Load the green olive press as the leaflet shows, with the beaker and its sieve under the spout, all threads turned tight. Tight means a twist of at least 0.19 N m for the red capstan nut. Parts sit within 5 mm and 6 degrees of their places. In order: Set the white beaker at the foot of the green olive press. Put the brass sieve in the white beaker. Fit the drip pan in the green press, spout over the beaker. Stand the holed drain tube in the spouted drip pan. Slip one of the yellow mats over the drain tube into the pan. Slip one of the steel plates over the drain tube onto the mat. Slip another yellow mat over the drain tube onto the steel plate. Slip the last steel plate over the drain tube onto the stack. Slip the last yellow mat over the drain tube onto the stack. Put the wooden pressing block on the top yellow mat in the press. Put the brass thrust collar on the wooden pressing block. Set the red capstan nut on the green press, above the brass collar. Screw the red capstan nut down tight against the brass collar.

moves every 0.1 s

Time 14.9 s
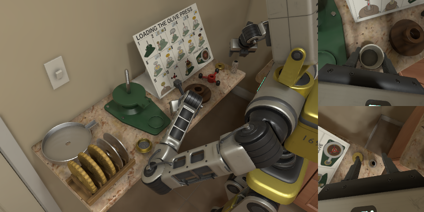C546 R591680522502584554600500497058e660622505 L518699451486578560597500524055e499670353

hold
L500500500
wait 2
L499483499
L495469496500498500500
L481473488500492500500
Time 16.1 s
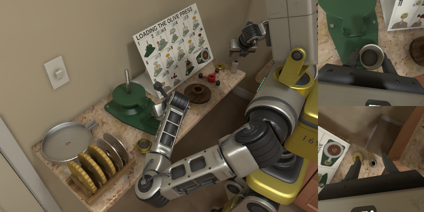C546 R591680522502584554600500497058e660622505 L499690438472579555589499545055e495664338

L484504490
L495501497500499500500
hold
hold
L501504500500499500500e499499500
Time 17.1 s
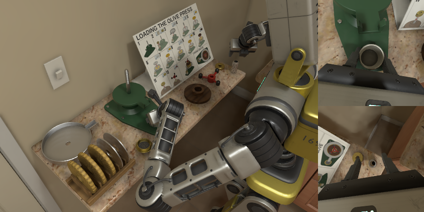C546 R591680522502584554600500497058e660622505 L493696434470578554587500550055e496664334

hold
L501500500500500500517
hold
hold
hold
L501494497
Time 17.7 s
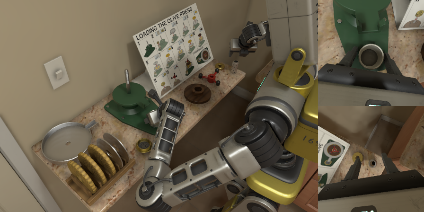C546 R591680522502584554600500497058e660622505 L493696434470578554587500550072e496664334

L504483492
L505473484499498500500
L503469476499496500500
L496477469499492500500
L486491463499488499500
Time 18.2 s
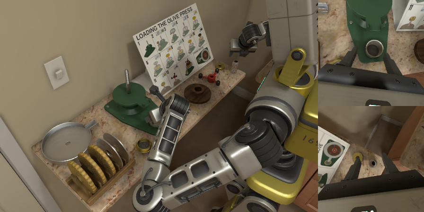C546 R591680522502584554600500497058e660622505 L494684424466579551583500555072e495658328

L480503460499486499500
L478509459499486500500
L480511464499488500509
L484510471499492500500
L490508482499496500500
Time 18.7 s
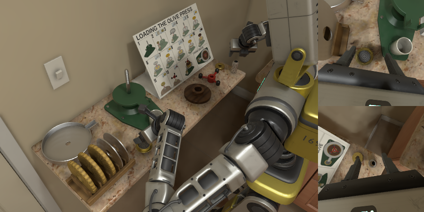C546 R591680522502584554600500497058e660622505 L484688404456580541569500572081e501652310

L496504492
hold
hold
hold
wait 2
L499509500
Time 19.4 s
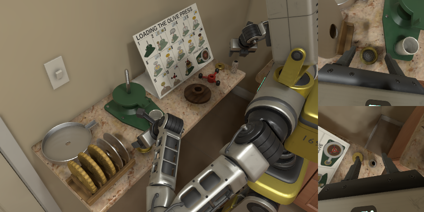C546 R591680522502584554600500497058e660622505 L483689402456580540568501573081e502651308

L499518500501500499500e503501498
L499520501
L499516500
L500510500
hold
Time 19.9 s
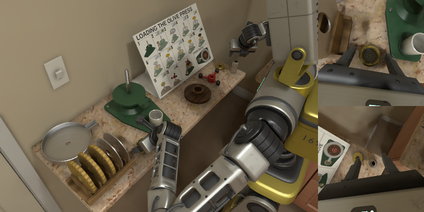C546 R591680522502584554600500497058e660621505 L483697402457580541568499573081e503652307

hold
L500499500500500500460
L500499500500500500460
L500499500500500500460
L500500500500500500460
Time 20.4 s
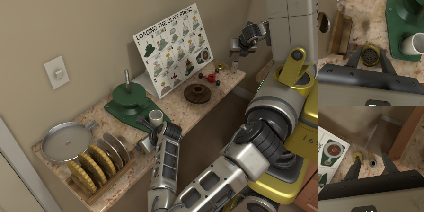C546 R591680522502584554600500497058e660621505 L483697402457580541568499573051e503652307

L500500500500500500490
L500500500500500500490
L500500500500500500490
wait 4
L500486501
L501472503500501500500
L504464512500505500500
L508464522500509500500
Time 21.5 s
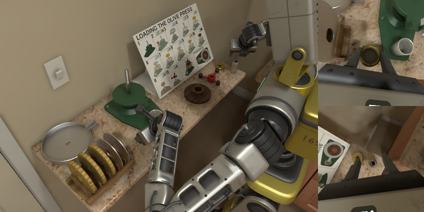C546 R591680522502584554600500497058e660621505 L484685406459580543572499569051e501651309

L512472533500512500500
L515483540500513500500
L516493544500512500500e486510544
L516499544500510500500
L513502537500508500500
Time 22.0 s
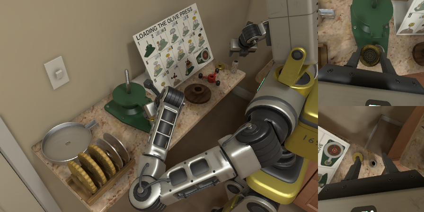C546 R591680522502584554600500497058e660621505 L492679428469580551585500553051e493655331

L510503527501505500500
L506502515501503500500
hold
hold
hold
hold
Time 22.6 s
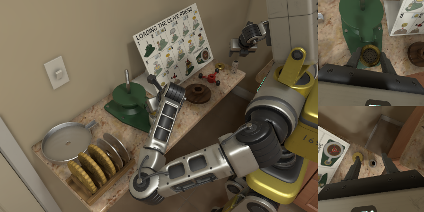C546 R591680522502584554600500497058e660621505 L494679433471580552587499549051e492657338

L500505499
L499509498
L499511499
L500510500
L501509500
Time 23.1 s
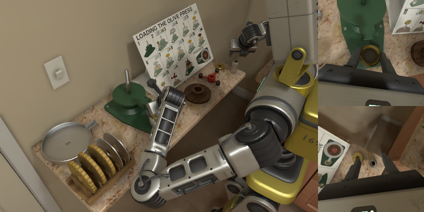C546 R591680522502584554600500497058e660621505 L493684433471580552587499549051e493659336

L500509500
hold
L500502500
hold
hold
L500499500500500500518
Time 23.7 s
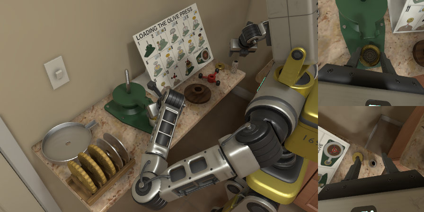C546 R591680522502584554600500497058e660621505 L493686433471580552587499549051e494660336

hold
hold
hold
L501498499
L504486492500499500500
L504472486500498500500
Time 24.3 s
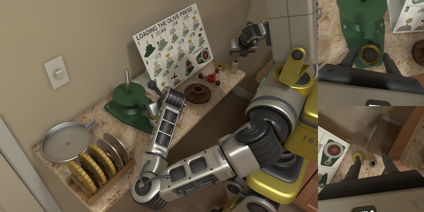C546 R591680522502584554600500497058e660621505 L494685432471580552587499549069e493659335

L489463487499493500500
L472462492499487500500
L457471498500484500500
L448482501500483500500
L443491501499483500500
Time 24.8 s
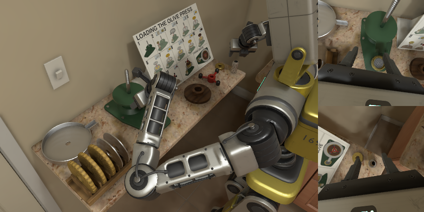C546 R591680522502584554600500497058e660621505 L478667428460580544573500568069e489651338

L442496501499483500460
L443498502500483500500
L443500502500484500500
L443503502500484500500
L444507501500484501500
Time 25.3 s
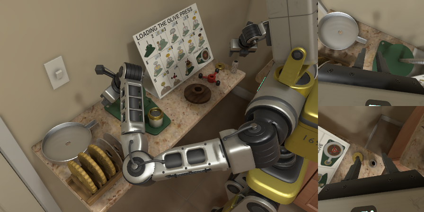C546 R591680522502584554600500497058e660621505 L446666428450581529549499587029e487647346

L447516501500484501500
L451526501500484500500
L458535501500486500500
L465541500499487501500
L474541500499490501500
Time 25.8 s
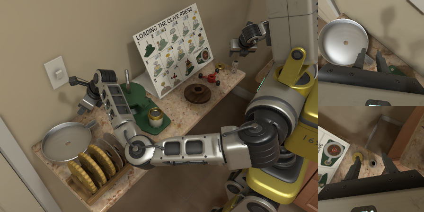C546 R591680522502584554600500497058e660621505 L422681428444582513522500597029e488648359

L483533500500493501500
L492519500
L498507500500499501500
hold
hold
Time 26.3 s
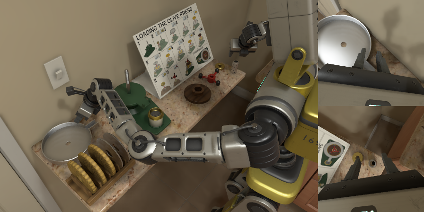C546 R591680522502584554600500497058e660621505 L417690428443581509516500599029e490650364

L493513501
L487524502
L488525502500501499500
L491519502
L495510501
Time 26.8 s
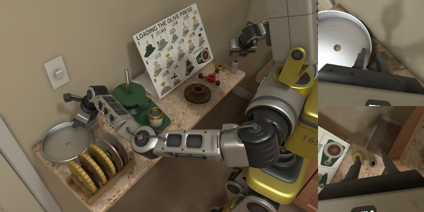C546 R591680522502584554600500497058e660621505 L412700429443582509517500599029e491651370

L498503500
hold
L500500500500500500471
L500500500
hold
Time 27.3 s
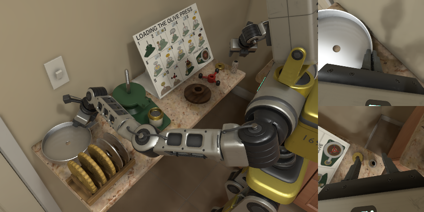C546 R591680522502584554600500497058e660621505 L412700429443582510517500599004e492651370

hold
hold
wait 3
L503483498
L506466495
L510451494499501501500
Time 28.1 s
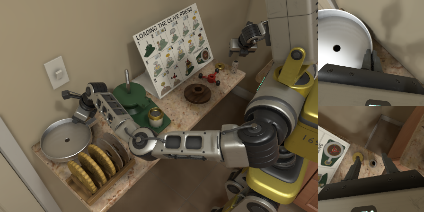C546 R591680522502584554600500497058e660621505 L414692427444582510517499599004e490650367

L514445494499502501500
L516443496499505500500
L519445498499507500500
L523446501499510501500
L527449504499512501500
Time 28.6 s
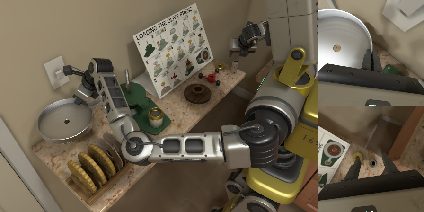C546 R591680522502584554600500497058e660621505 L424663426445582517529500596004e486642357

L531454506499515500500
L533461509499518500500
L533470511499520501500
L531478511499520501500
L530484511500519500500
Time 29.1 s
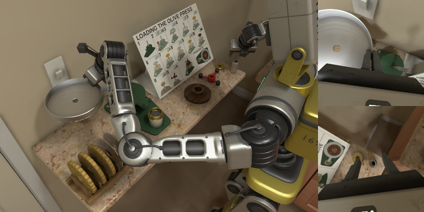C546 R591680522502584554600500497058e660621505 L441647432454582534559499581004e485637353

L529489510499519500500
L528492510499519501500
L527493510499519501500
L527494510499519501500
L528494510500519501500
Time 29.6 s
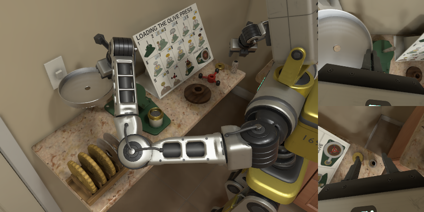C546 R591680522502584554600500497058e660621505 L456644438469582548584499554004e485637351

L529496511500519501500
L529497511499519501500
L528498512499519501500
L529499512500519501500
L530501513500519501500
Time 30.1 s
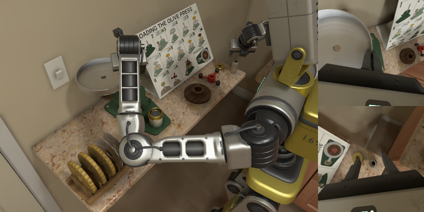C546 R591680522502584554600500497058e660621505 L472643444489582556598499521004e485638353

L530502514500519501500
L531504516500519501500
L531506517500518501500
L528506515500515501500
L522505512500512501500
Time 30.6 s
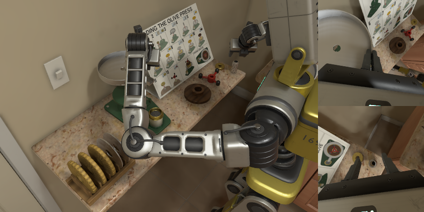C546 R591680522502584554600500497058e660621505 L488647453508582557599499488004e486640360

L512502507
hold
hold
L500498499501500502500
hold
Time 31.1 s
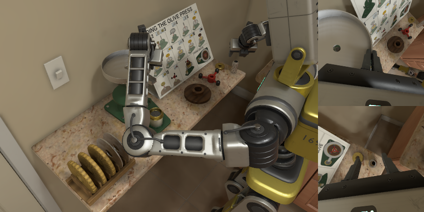C546 R591680522502584554600500497058e660621505 L490647454509582557599499485004e487641362

hold
L498504500499500503500
L497509500498499504500
L498512500
L499513499500500502500
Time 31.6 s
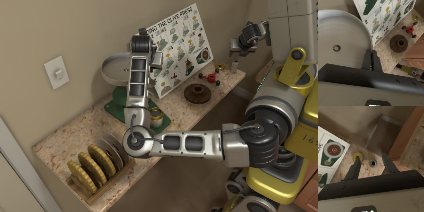C546 R591680522502584554600500497058e660621505 L489652454507583555599502485004e487642362

L500520499
L500526500
L500531500
L499532499e505520494
L499530499e505518494
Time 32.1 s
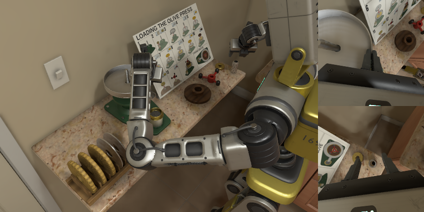C546 R591680522502584554600500497058e660622505 L489668454507583555599502485004e489650358

L500526500
L500519500
L500515499
L500513499
L500511500
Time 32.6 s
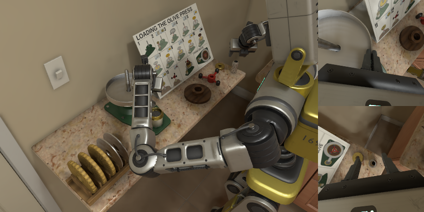C546 R591680522502584554600500497058e660622505 L489678454507583555599502485004e490656356

L500506500
hold
hold
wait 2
L499500500500500500515
hold
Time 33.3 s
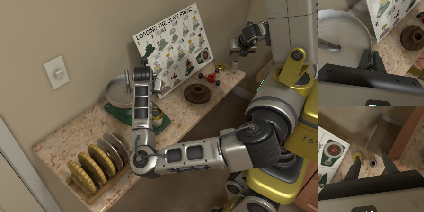C546 R591680522502584554600500497058e660622505 L489679454507583555599501485019e491656356

hold
hold
R500502500 L500498499
R499515500 L499485494
R499528501 L497472487500498500500
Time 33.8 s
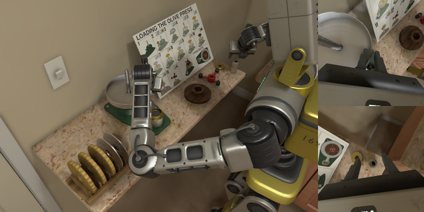C546 R591684522502584554600500497058e659622505 L488674452506583555599502486019e490655355

R499532501 L492471474500493500500
R499530501500499500500 L487476461499488500500
R499525500 L484484453499484499500
R500519500500500500460 L483490451499482499500
R500510500500500500460 L482492451499482499500
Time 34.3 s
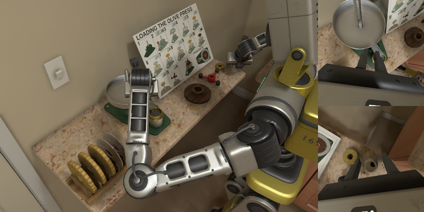C546 R590698522502584554600500497045e656627507 L481664430492584554599501512019e489650338

R500502500500500500460 L481492451499482499507
R500500500500500500471 L481493451499482499500
L482493451499482499500
L482493451499482500500
L482493450499482500500
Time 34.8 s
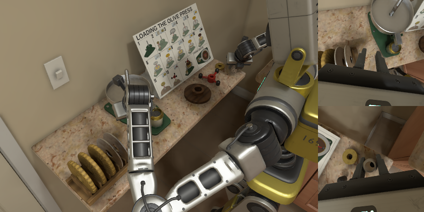C546 R590698522501584554600500497030e656627507 L471660402475584548589501545026e495644314

L482495450500481499500
L481497449500481499500
L482501449499483499500
L482505450499484500500
L485509458499486500500
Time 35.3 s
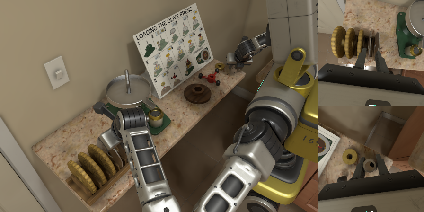C546 R590698522502584554600500497030e656627507 L461661375462585537570500572026e511629292

L490510468499490500500
L494507483500495500500
hold
hold
L500500500
R500497500
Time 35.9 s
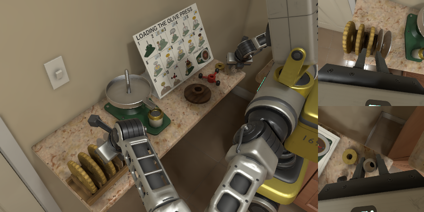C546 R590698522502584554600500497030e656627507 L459663369460585534565500576026e517621287

R500484500
R499468500
R494456498500498500500
R489452495500496500500
R482453491500493500500
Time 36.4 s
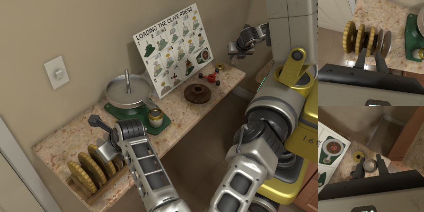C546 R588681521500584554600500500030e658623506 L459663369460585534565500576026e517621287

R474456488500490500500
R466464485500487500500
R459472482500485500500e457520519
R454480479500484500500e448518518
R452485478500482500500e448514514
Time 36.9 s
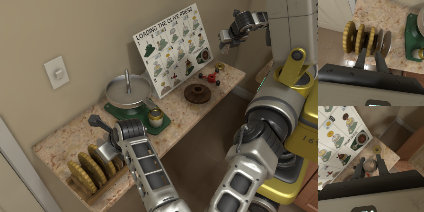C546 R572663513488584553598500522030e640632514 L459663369460585534565500576026e517621287

R451489477500482500500e451506511
R451490477500482501500e454496507
R451489476500482501500e457487504
R452489476500481500500e460482501
R452489476500481500500e462484499
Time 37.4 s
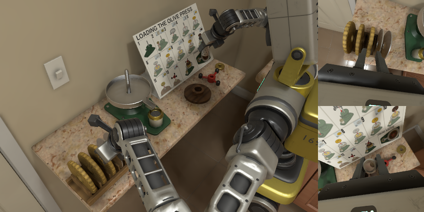C546 R542656499470584545583499556030e614629517 L459663369460585534565500576026e517621287

R452490476500482501500e462490496
R452490476499482501500
R452490476499482501500
R453489475500482501500
R453489475500481501500
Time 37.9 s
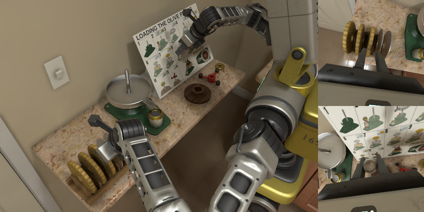C546 R516651485456584532559500581030e593625513 L459663369460585534565500576026e517621287

R452489476500481500500
R452489476500482500500
R453490475500482501500
R453491475499482501500
R452492475499482501500
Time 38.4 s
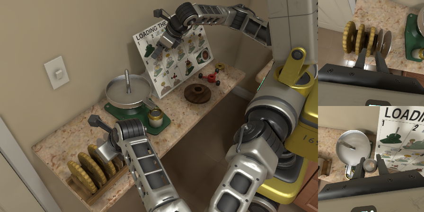C546 R491645471449584515528500596030e575623503 L459663369460585534565500576026e517621287

R452493475500483501500
R452495475500484501500
R454498476500485501500
R461501480499488501500
R470503485499492501500
